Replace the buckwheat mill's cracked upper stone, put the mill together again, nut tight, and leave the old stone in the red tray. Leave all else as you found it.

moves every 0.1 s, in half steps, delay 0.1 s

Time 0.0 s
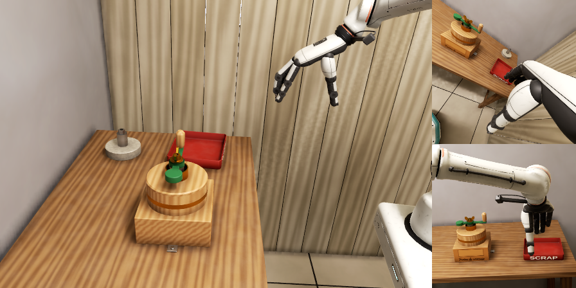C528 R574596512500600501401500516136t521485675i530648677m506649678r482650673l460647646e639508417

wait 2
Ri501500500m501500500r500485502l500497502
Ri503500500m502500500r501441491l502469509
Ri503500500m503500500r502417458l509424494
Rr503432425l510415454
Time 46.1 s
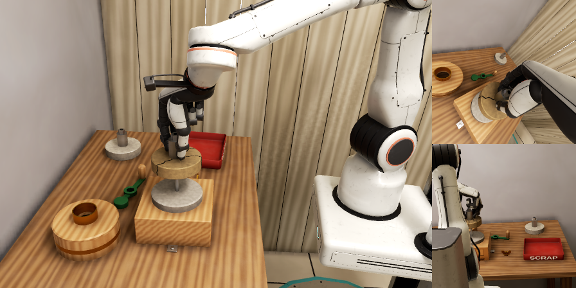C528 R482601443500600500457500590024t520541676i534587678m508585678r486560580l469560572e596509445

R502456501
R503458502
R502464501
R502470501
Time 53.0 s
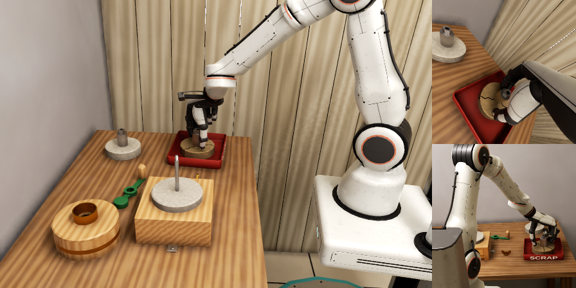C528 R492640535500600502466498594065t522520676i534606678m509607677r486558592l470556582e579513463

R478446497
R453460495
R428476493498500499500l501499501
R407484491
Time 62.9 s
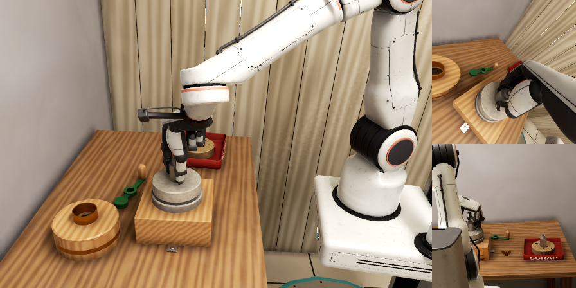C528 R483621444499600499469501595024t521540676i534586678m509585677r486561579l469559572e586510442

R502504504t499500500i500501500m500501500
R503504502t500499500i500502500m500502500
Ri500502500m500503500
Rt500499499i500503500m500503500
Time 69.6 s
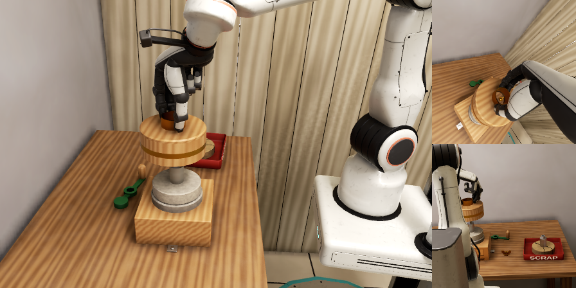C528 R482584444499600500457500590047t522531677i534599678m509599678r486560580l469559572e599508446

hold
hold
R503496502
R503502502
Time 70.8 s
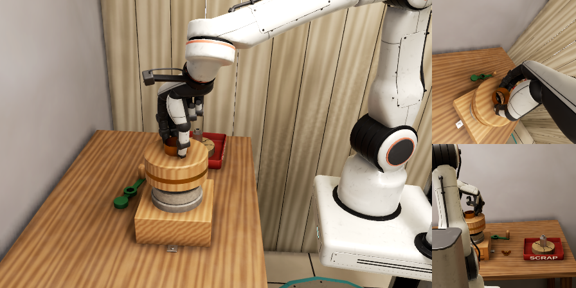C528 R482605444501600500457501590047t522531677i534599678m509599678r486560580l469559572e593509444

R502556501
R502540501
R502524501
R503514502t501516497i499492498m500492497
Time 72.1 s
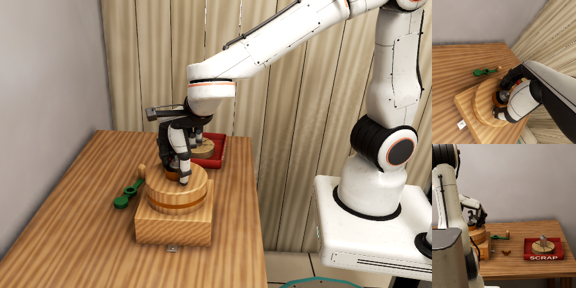C528 R482618444500600500456500590076t522517677i534614678m509615677r486557587l469557577e590510443

R502482501t500499500r500500503l500500504
R502458501t500504500i500498500m500499500r500500503l500501504
R502432501t500505500i500494500m500494500
R494426513t500505500i500495500m500496500r500500504l501499503
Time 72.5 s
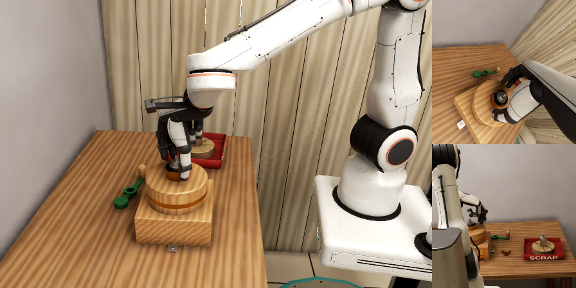C528 R482609444500600500457500590078t522518677i534617678m509617678r486557591l469556583e593509444

R478436536t500509500i500492500m500492500
R461460558500498500500t500511500i500489500m500489500
R449490576t500510500i500488500m500488500
R443516585t500509500i500488500m500488500
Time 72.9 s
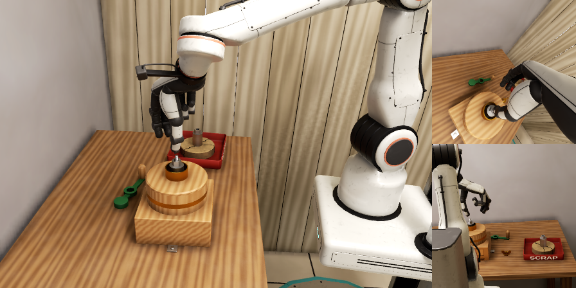C528 R475601455501600499456501590055t522529677i534605678m509605678r486557594l470555585e591509445

R443536585502498501500t500504499i500498500m500498500r500500499l500500499
R447552580t499499500i500499500m500499500r499500500
R452564571501498503500t499502500i500498500m500497500r499500500
R457574565t500508499i499494499m500494499r500500499l501500499
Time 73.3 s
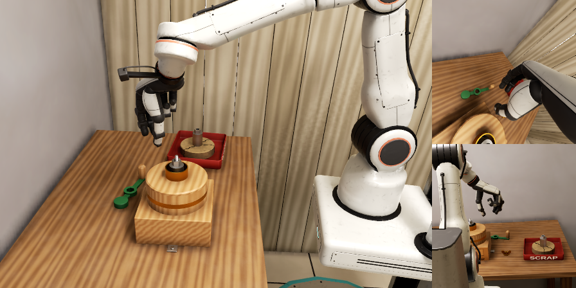C528 R463611472502600499454502589047t521532677i534600678m509600678r485557593l469555584e578512447

R461580558502498504500t500501500i500499500m500499500r501500500l501500500
R465584551t500503500i500499500m500499500
R474580543t501511498i500495499m500495499r500501497l500501498
R480568533t500501500i500499500m500499500r499500500l500500501
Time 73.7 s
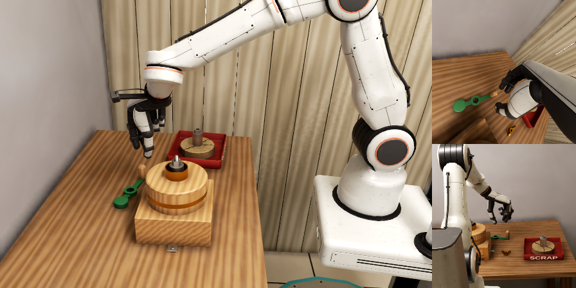C528 R454628483501600499453501588035t522540676i533596677m509596677r486557593l470556584e565518450

R487548523502498504500t500496501i500501501r500500501
R493528510m500503501
R501512503r500500501
R502502501t500499500
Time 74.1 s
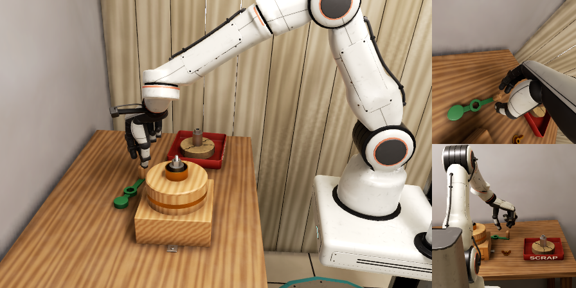C528 R452636486500600500452500588039t521536677i533597678m509597678r486557594l470555585e561520452

hold
hold
R497506508t500506500i500494500m500495500
R493514517
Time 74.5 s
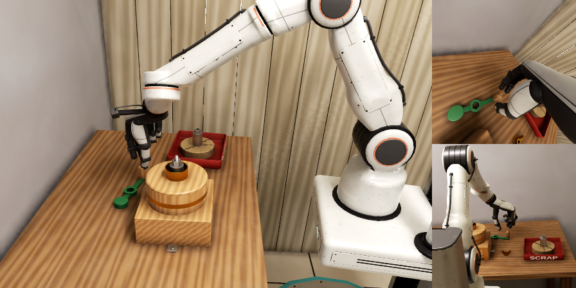C528 R452636487500600500452500588037t522537677i533596679m509596678r486557594l470555585e560520452

R494530520i500493500m500495500
R497542515t500505500i500493500m500495500
R500546507i500493500m500495500
R502542501t500504500i500493499m500495500
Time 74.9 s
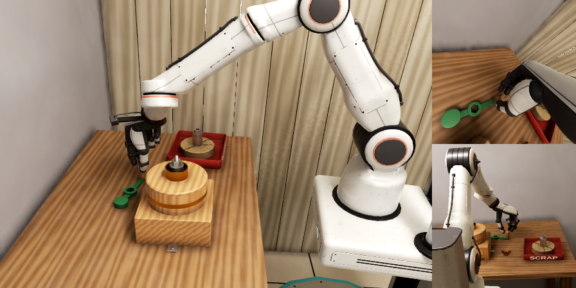C528 R450645490500600500452500588022t522544677i533586679m509589678r486557594l470555585e555524453

R503530499t500505500i500493499m500495500
R502518501t499500500i500494500m500495500
R502506501i500496500m500495500
Ri500495500m500501500
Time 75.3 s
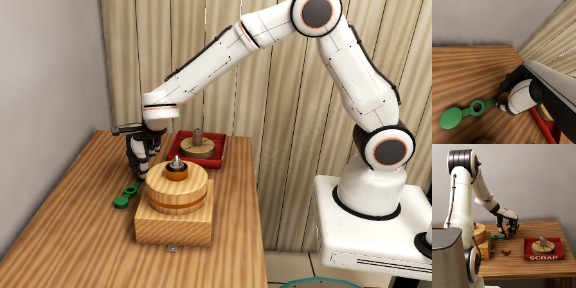C528 R450649490500600500452500588015t521544677i534579678m509584678r486557594l470555585e553525453

Rt500504499i500499499m500499499
R503500499500498500500t501518495i499494498m500493497r500500498l500500498
Rt503529491i497490496m500487495r500500496l501500496
R502498501t503528490i497488495m499487494r500500496l501501496
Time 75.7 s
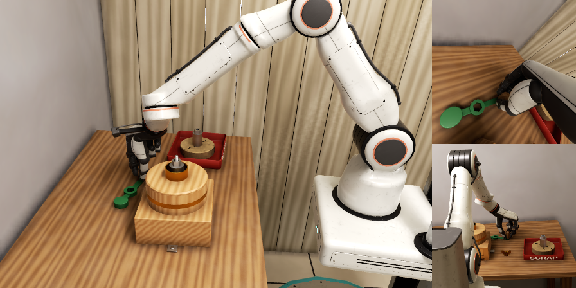C528 R451650490500600500452500588011t522548676i534577678m509584678r486557592l470555583e553525453

Ri497488495m499486494r500500496l501501496
Rr500500496l501501496
Rt503526491r500501496
Rr500501496l500501497
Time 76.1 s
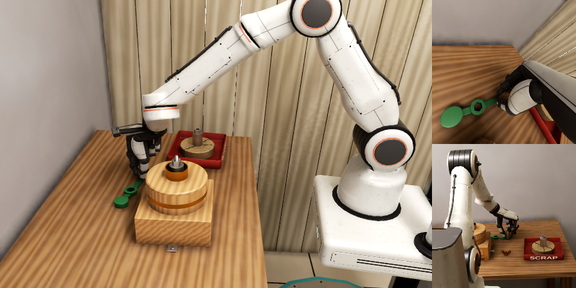C528 R451650490500600500452500588010t521548676i533576677m509584678r486557586l470557578e553525453

Rr500501496l500501497
R502496501492500504500
R502494504486500510500r500501496l500501497
R506492506483502510500t503528490i497488495m499485493
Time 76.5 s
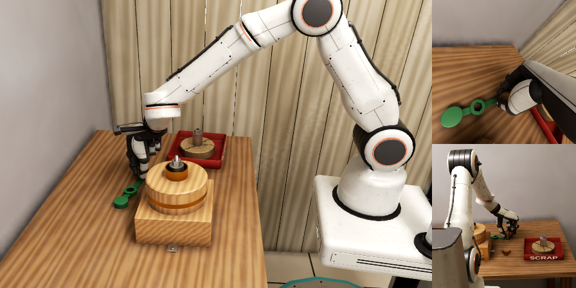C528 R450650490497600495452503588010t521548676i533576677m509584678r486558582l470558574e555524455

R504486505484500509500t503532488i497486494m499483492r499502498l500501498
R502478504490500508500t504535486i497484494m499482492r499502499l500501499
R501470498496500502500t504537485i497484493m500482492r499502499
R497456486500498500500
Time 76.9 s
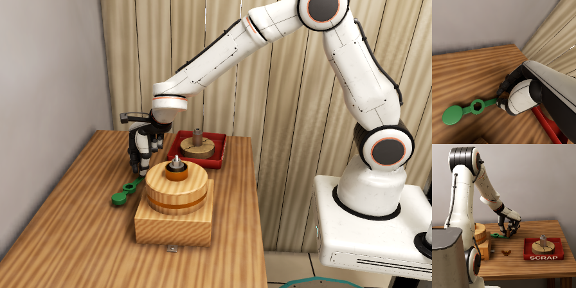C528 R450646490492599488452506587009t522548676i534573677m508583677r486560580l469559573e558522456

R491440474503496499500i496487494r500501499
R493420464506494499500
R498406456506492499500
R508400452507490500500
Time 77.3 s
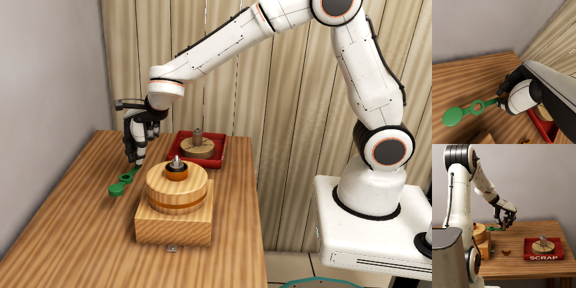C528 R449630483493599492448503585009t522548676i534573677m509583677r486561579l469560572e565518452

R518400455508488498500
R527400456507488497500
R533402457507488497500
R545406458507488497500
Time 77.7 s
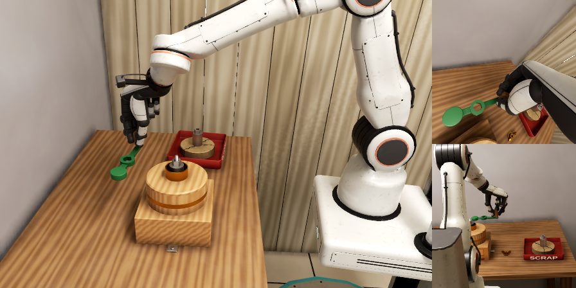C528 R454609473494600499441497581009t522548676i534573677m509583677r486561579l469560572e578512448

R554412459507490497500
R567422458507490497500
R578438459508490496500
R585464463507490497500
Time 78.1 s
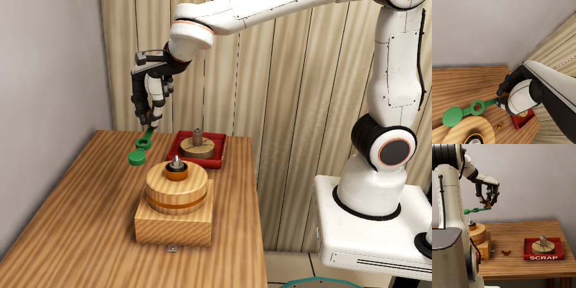C528 R468593465495600506435492576009t522548676i534573677m509583677r486561579l469560572e596509447

R583486469504492498500
R564502480502496497500t504538484i496488495m498481491
R542506487501498496500
R521504495
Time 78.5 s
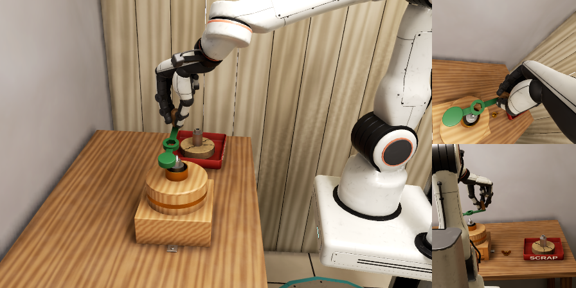C528 R482592460495599510432490572009t522549676i533574677m508583677r486561579l469560572e609508449

hold
hold
hold
hold
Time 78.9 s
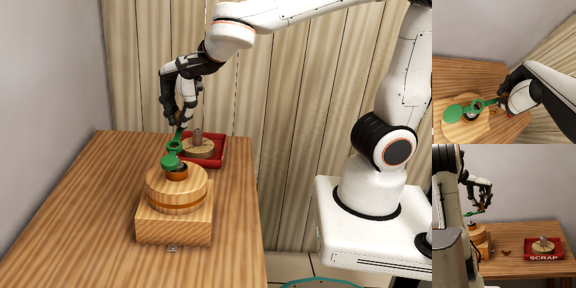C528 R482592459496599509432491572009t522549676i533574677m508583677r486561579l469560572e610508449

R501502498500496500500
R501508496501492498500
R500512493504492498500
R500512493504492498500
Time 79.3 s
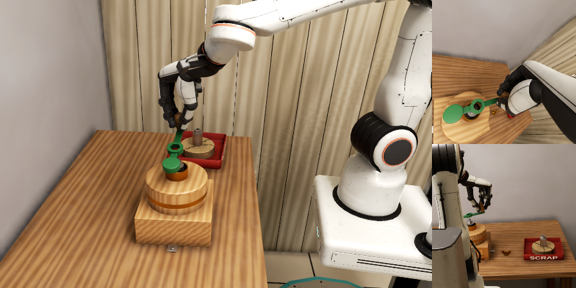C528 R482594459497599511429490569009t522549676i533574677m508583677r486561579l469560572e609508449

R501516496503494499500
R503520499
R502518501
R502510501
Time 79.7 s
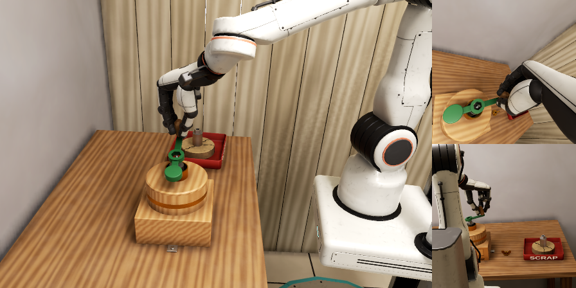C528 R482599458497599513427489567009t522549676i533574677m508583677r486561579l469560572e608508449

R502506501
Rt503537484
R501498506
R503498509497500501500
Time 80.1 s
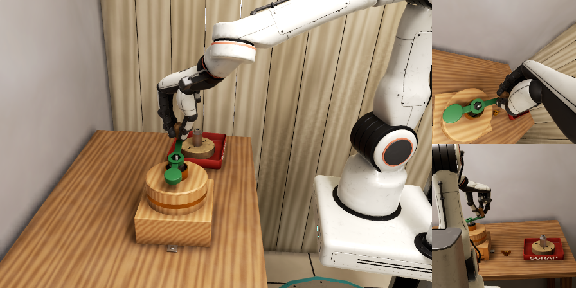C528 R482600458497599513427489567009t522549676i533574677m508583677r486561579l469560572e608508448

R502500511494500501500
R501502513490500501500
R498504513488500499500
R498504513487500501500
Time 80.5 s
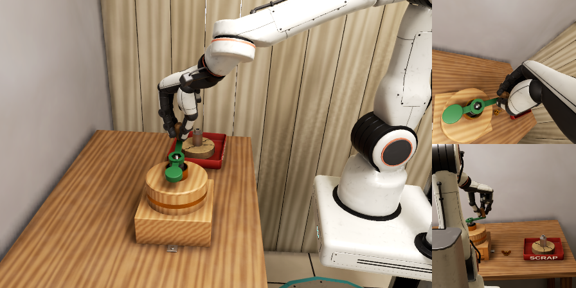C528 R482601460497600507427493568009t522549676i533574677m508583677r486561579l469560572e609508448

R504504512486500500500
R510504514484500502500
R507504512486500503500
R501504510487502501500t502537485
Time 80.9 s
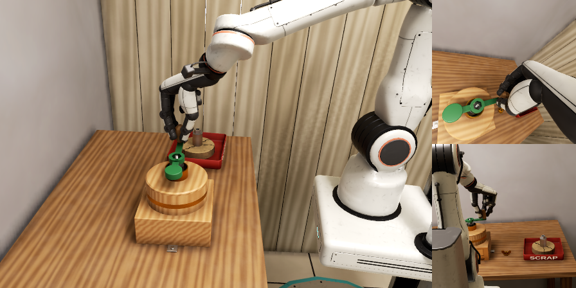C528 R483603461496600496426500568009t522549676i533575677m508583677r486561579l469560572e610508448

R497504508490502501500
R499504504494500501500
R502502501
R501502498503500499500
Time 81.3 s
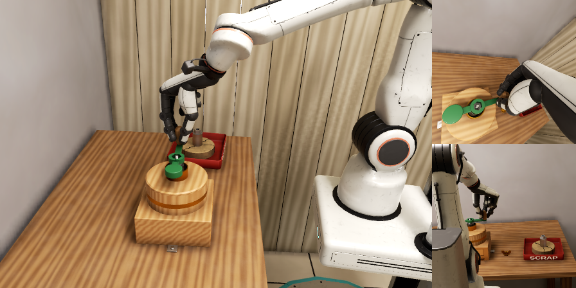C528 R482604461496600492427503568009t522549676i533574677m508583677r486561579l469560572e610508448

R502506497
R503508499
hold
hold
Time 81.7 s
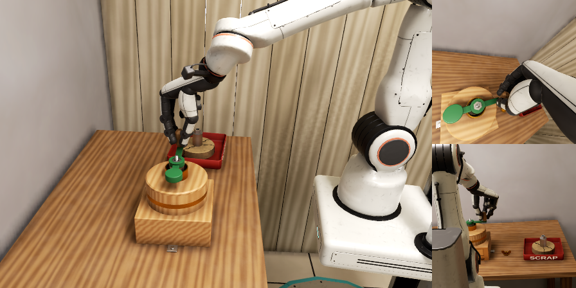C528 R482606461497600494427502568009t522549676i533574677m508583677r486561579l469560572e609508448

hold
R500498500t500519494i499493497m500490496
Rt500501500i500499500m500499500
Rt500499500i500501500m500501500
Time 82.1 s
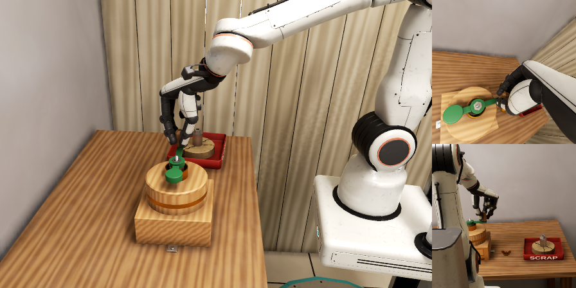C528 R482606461497600494427502568010t521547677i533574677m508584677r486561579l469560572e609508448

Rt500499500i499502500m500502500
Rt500499500i500503500m500502500
Rt500498499i500503500m500502499
Rt500493499i500514500m500508499r500500504l501497503
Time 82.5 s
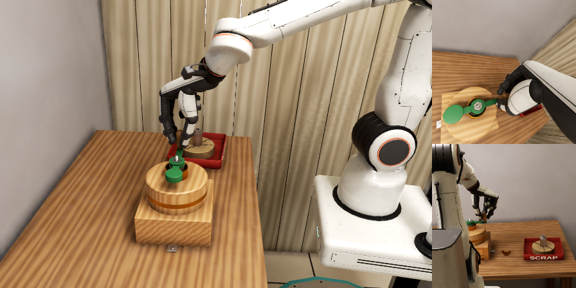C528 R482606461497600493427502568016t521545677i533578677m508587677r486561579l469560572e609508448

Rt500489499i500518500m501514500r500498505l500498504
Rt500490501i501517501r500497510l501497508
Rm501505501l500499505
Ri500504500r500500505l501500503
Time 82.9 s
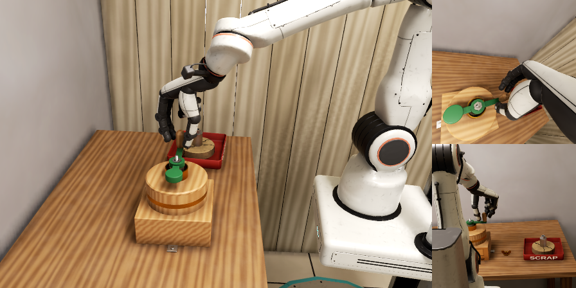C528 R482606461497600493427502568043t521534677i534597678m509600678r486558589l469556580e609508448

Rm500499500r500500503l501500502
R502492501t500504500i500497500m500496500r500499504l501499504
R502478501t501508499i500497500m500498500r500499502
R503462502t500504499i500499500r500500502
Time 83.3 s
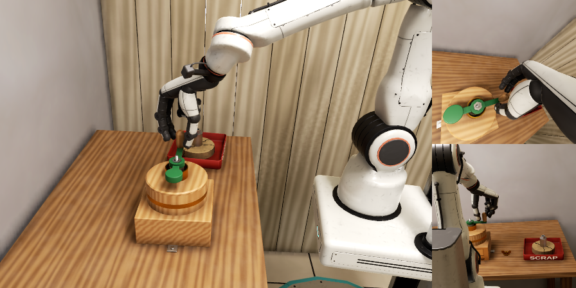C528 R482604461497600493427502568038t521537677i533596678m509597678r486557593l470555584e610508448

R505448503502498501500t500504499i500499500m500498500
R512454518502492501500t500509498i500495499m500495498r500501497l500501498
R526478544502484501500t500499500i500499500m500499500r499500500l500500501
R538514562503476502500t500496501r500500501
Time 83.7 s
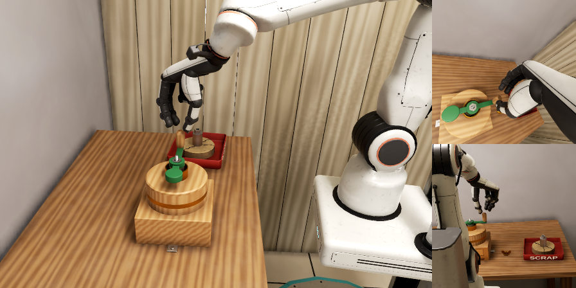C528 R485596465496600494422501563028t522544675i533593677m509594677r486558592l469556583e616509447

R540546563503472502500
R534564554505470503500
R527570542505470503500
R524566533505474503500
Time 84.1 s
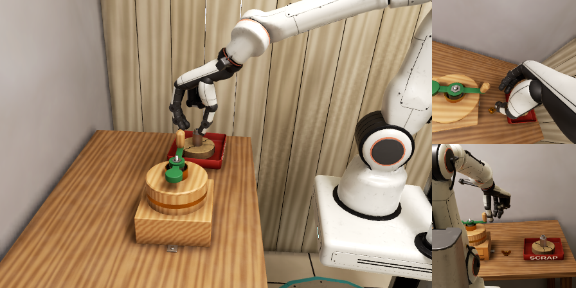C528 R492608477496600496410498544035t521538677i533595678m509596678r486558594l469555585e619509444

R517556526505478503500
R512548518503482502500
R512544515503484502500
R510544514502484504500
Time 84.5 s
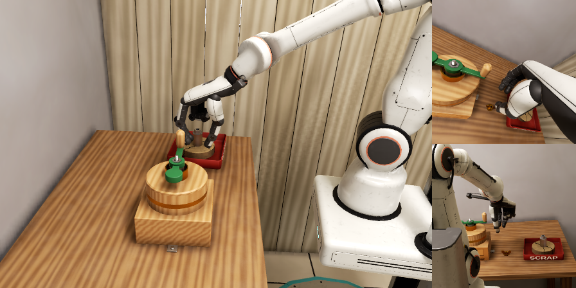C528 R495620481494600498405495530035t521538677i533595678m509596678r486558594l469555585e615509444

R510544514501484503500
R508544513502484501500
R507544512503484502500
R508544510503484502500
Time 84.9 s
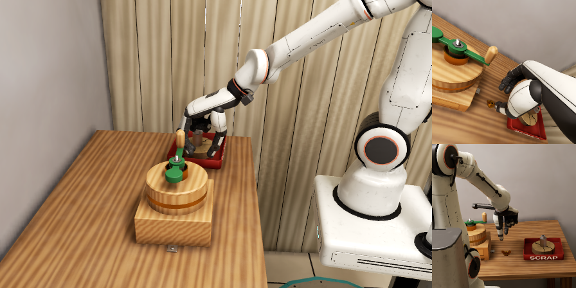C528 R496629484493600499402494518036t521538677i533595678m509596678r486558594l469555585e608508446

R508546510503486502500
R508550510502486504500
R506550509502486504500
R504540508502488501500
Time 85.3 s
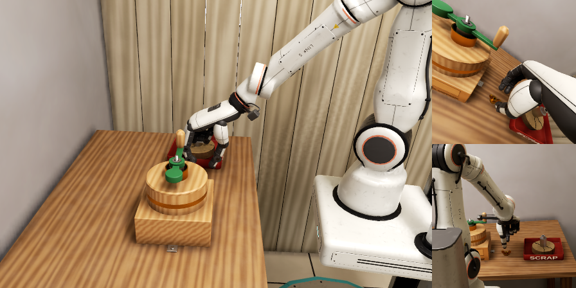C528 R498640486492600500401492507036t521538677i533595678m509596678r486558594l469555585e600508451

R504526505502492501500
R501512503
hold
R500498500
